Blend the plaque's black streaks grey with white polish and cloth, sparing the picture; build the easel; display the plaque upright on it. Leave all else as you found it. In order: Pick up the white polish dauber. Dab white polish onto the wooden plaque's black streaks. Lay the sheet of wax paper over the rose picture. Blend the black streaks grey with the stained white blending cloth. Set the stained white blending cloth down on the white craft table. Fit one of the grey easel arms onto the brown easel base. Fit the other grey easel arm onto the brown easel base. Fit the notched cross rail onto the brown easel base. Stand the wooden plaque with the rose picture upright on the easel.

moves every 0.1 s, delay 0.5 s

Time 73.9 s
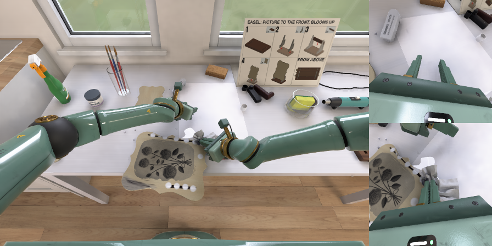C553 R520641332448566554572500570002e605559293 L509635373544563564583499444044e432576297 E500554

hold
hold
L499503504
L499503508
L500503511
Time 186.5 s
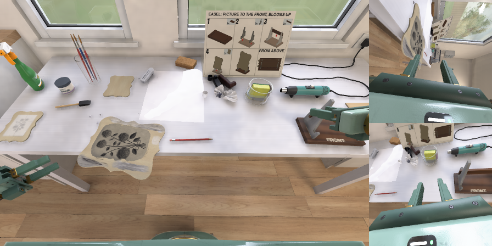C553 R599588327489564576599500515036e641541224 L400621301577511562518402495052e365547239 E500554

L507542506
L512519512
hold
hold
hold
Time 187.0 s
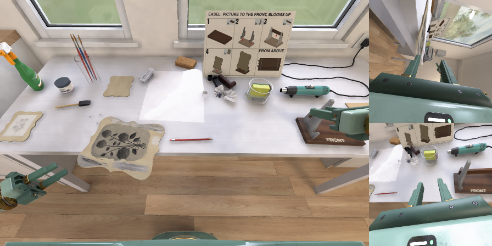C553 R599588327489564576599500515036e641541224 L398635299578501563501400500049e373571230 E500554

hold
hold
L500499501
hold
hold
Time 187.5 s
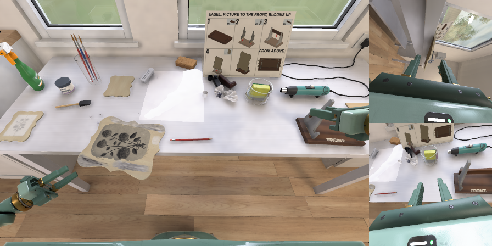C553 R599588327489564576599500515036e641541224 L402642303577500564500400500049e381583232 E500554

hold
L511500508
L521500517
L523500519
L519500516
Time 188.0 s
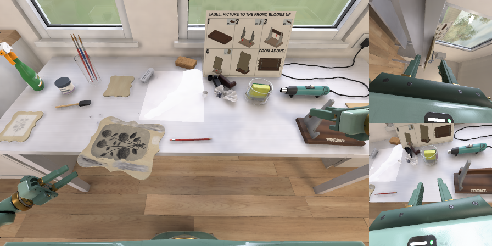C553 R599588327489564576599500515036e641541224 L402642303577500564500400500049e381583232 E500554

L516499513
L513499510
L507500505
L503500502
hold
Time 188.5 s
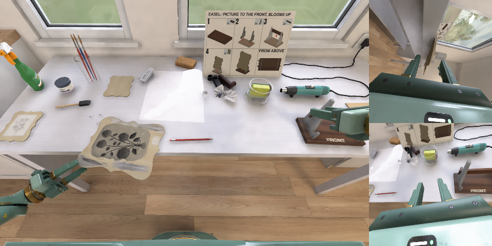C553 R599588327489564576599500515036e641541224 L409642309577500564500400500049e382584233 E500554

L500499500500500500460
L499499499500500500460
L499500499500500500468
hold
hold
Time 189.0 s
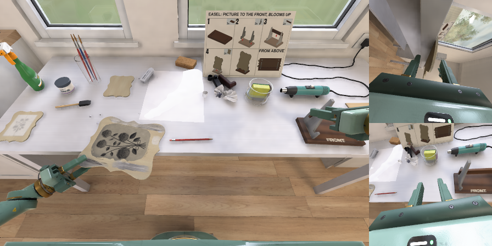C553 R599588327489564576599500515036e641541224 L414642313577500564500400500049e383585234 E500554

hold
hold
hold
hold
hold
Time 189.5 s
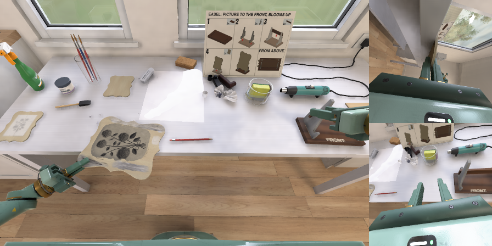C553 R599588327489564576599500515036e641541224 L414642313577500564500400500004e383585234 E500554

hold
L500500500
L500499500
L500494500
L500488500
L500480500
L501475500501501499500
L505471500503503500500
L511467500505505502500
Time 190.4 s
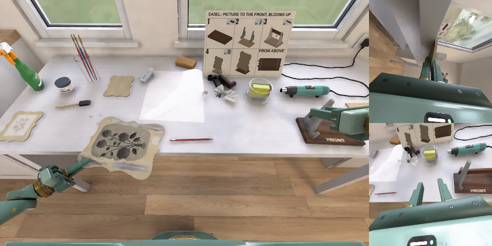C553 R599588327489564576599500515036e641541224 L414642313577500564500400500004e383585234 E500554

L519465501508508505500
L525464502510510507500
L528464502511512508500
L528464502512513508500
L528464502512513507500
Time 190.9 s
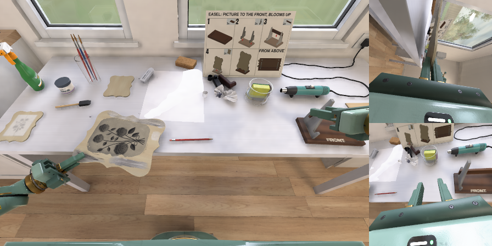C553 R599588327489564576599500515036e641541224 L415630313578500562502400498004e377577231 E500554

L529464502512512507500
L530466501512512508500
L531467500512513508500
L533469500512513508500
L534471499512512507500
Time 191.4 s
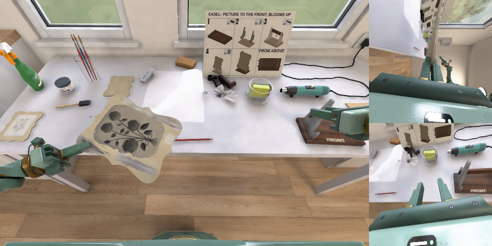C553 R599588327489564576599500515036e641541224 L429612314589503545514403479004e371566233 E500554

L536474498511512507500
L538476497511512507500
L539477496512512507500e505503520
L539478496512512508500
L539478496511512508500
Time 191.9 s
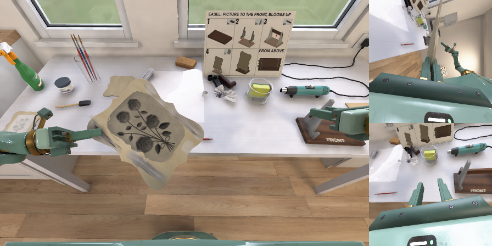C553 R599588327489564576599500515036e641541224 L445595314596511526522413455004e368560238 E500554

L540479496511512507500
L540478496511512507500
L539478496511512508500
L539478496512512508500
L539479496511512507500
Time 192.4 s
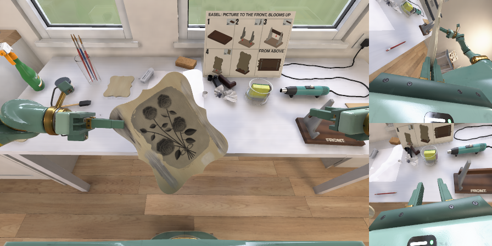C553 R599588327489564576599500515036e641541224 L465584313597523507522428434004e371561248 E500554

L538479496511512507500
L538479496511512507500
L538478496511512508500
L538478496511512508500
L538478497512512507500
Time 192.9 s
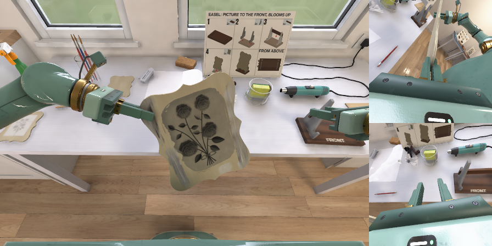C553 R599588327489564576599500515036e641541224 L486573311592539492515447417004e379563267 E500554

L535480497511512507500
L522487498507507504500
L508495499
L499499499500500499500
hold
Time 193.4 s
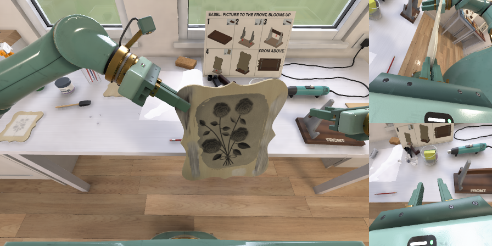C553 R599588327489564576599500515036e641541224 L506563309581555482502466406004e396556290 E500554

hold
hold
hold
L499499499
hold
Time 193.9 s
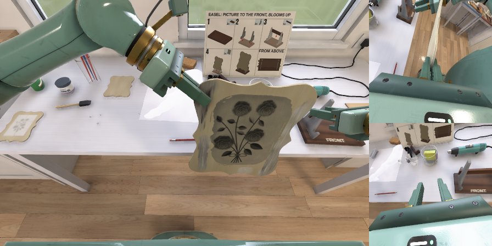C553 R599588327489564576599500515036e641541224 L514559308576562480495474403004e407549299 E500554

hold
L500499499
L499499499500500499500 B501497500
B502490500
B503483500
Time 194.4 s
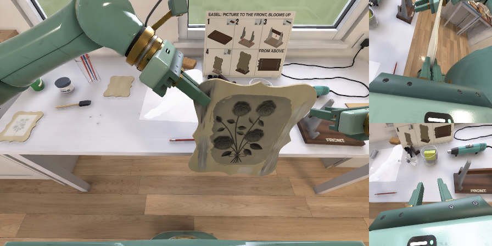C553 R599588327489564576599500515036e641541224 L514559308576562480495474404004e407549299 E500554

B504476500
B505469500
B507462501
B508456501
L502500500 B509451500
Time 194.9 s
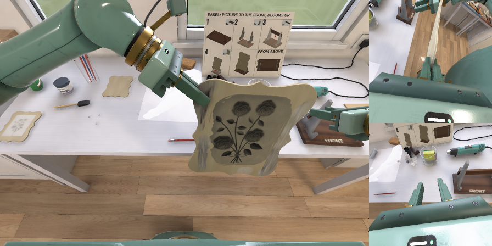C553 R599588327489564576599500515036e641541224 L514559308577561480495474403004e406549299 E500554

B509447500
B510443500
B511440500
B511438501
B511437501
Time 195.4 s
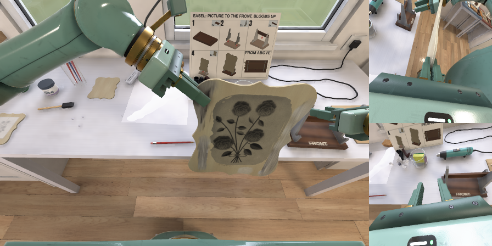C553 R599588327489564576599500515036e639541223 L513559308577561480495474403004e404549298 E500554

B512437500
B512438500
B511439501
B510441501
B510444500
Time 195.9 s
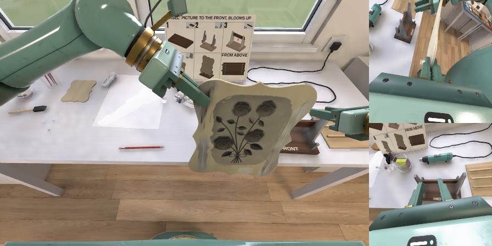C553 R599589327489564576599500515036e637541223 L514559308576561480495474404004e403549298 E500554

B509449500
B508454500
B507459500
B506465500
B505472500
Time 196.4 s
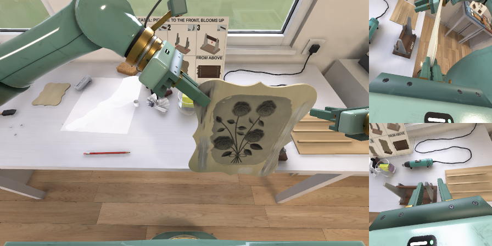C553 R599589327489564576599500515036e638541224 L513559308576561480495474403004e403549298 E500554

B504479500
B503486500
B501493500
hold
hold
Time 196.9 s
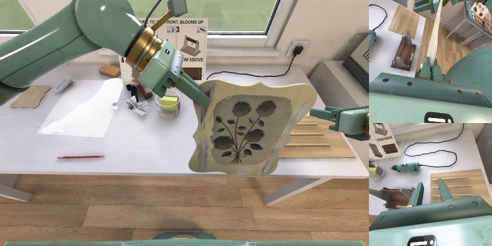C553 R599589327489564576599500515036e639541224 L513559308576561480495474403004e404549298 E500554

hold
hold
hold
hold
L502503513
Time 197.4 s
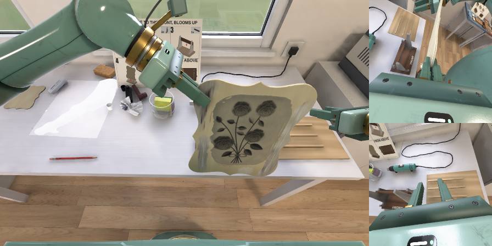C553 R599588327489564576599500515036e641541224 L514559308576561480495474403004e406549299 E500554

L505506528500501499500
L507508535
L507508534
L506508530500500499500
L505509528
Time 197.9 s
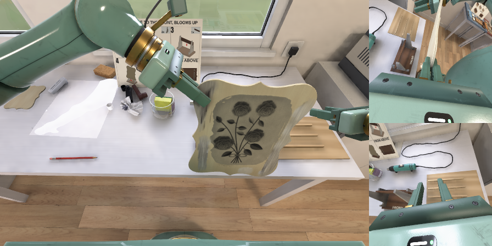C553 R599588327489564576599500515036e641541224 L514559309577561480495474403004e406549299 E500554

L503512524
L502513519
L500508511
L500502503
hold
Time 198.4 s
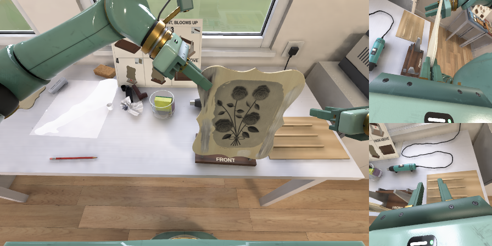C553 R599588327489564576599500515036e641541224 L517563326577560478493474404004e414549302 E500554

hold
hold
hold
hold
L501498500
